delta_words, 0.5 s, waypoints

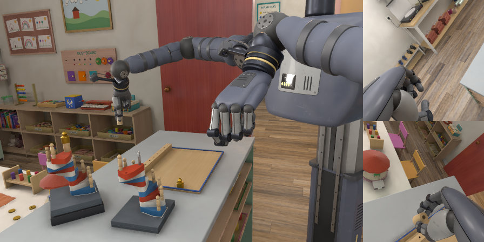R -279 295 1178, 0 99 -15, -24 15 96, 13, tips 15 34 124, 24 61 125, 6 62 125, -10 43 56, -22 42 51. L 83 187 496, 0 100 0, 74 0 67, 9, tips 18 -30 106, 18 -64 107, 7 -44 74, -10 -40 66, -22 -39 59. Base. Camera 541, -1 26 96, 100 5 0

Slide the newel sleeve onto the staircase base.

R left 66 up 21 near 68 tipaway 2 ccw 17 tipleft 2 close 13t500513496i499494498m501492496r501500500l501499500 L near 1 tipaway 0 open 1t500500500i500500500m500500500r500500500l500499500 B500500500
